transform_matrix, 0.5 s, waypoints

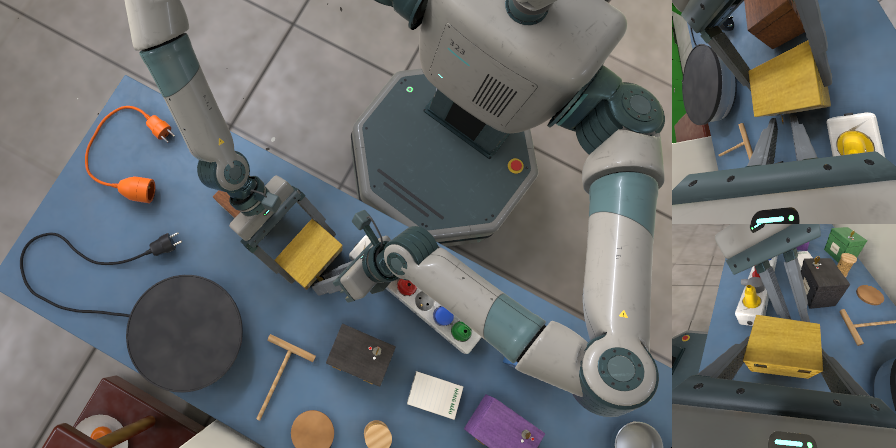R 558 -62 38, 4 71 -70, 100 -6 0, 110. L 583 0 35, 44 -36 -82, -87 6 -49, 25. Base. Camera 639 74 1192, -14 -11 -98, -62 79 0
right matrix: 0.046 0.998 0.043 0.558 0.703 -0.062 0.709 -0.062 0.710 -0.002 -0.704 0.038; gripper: 0.110
left matrix: -0.224 -0.870 0.440 0.583 -0.930 0.056 -0.362 0.000 0.290 -0.490 -0.822 0.035; gripper: 0.025
base: 0.000 0.000 0.000

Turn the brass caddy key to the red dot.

right matrix: 0.048 0.998 0.040 0.557 0.703 -0.062 0.708 -0.062 0.709 -0.005 -0.705 0.036; gripper: 0.100
left matrix: 0.017 -0.978 -0.207 0.585 -0.944 0.053 -0.326 -0.001 0.330 0.201 -0.922 0.038
